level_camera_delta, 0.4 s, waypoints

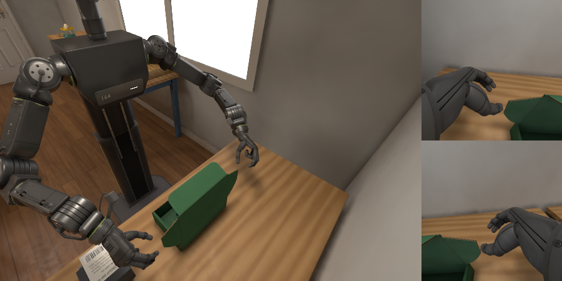R -144 554 210, 64 69 32, 45 0 -90, 34, tips 12 16 105, 20 63 105, 5 62 106, -8 34 56, -18 33 50. L 143 552 513, -29 70 -66, -92 0 40, 34, tips 12 -16 105, 20 -63 105, 5 -63 105, -9 -34 55, -18 -33 50. Base. Camera 1563, 2 65 76, 100 -3 0

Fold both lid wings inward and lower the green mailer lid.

R511514517500500500491t500506500i500495500m500494500r500500500l500500500 L482517485500500500491t500494500i500504500m500505500r500500500l500500501 B500500500
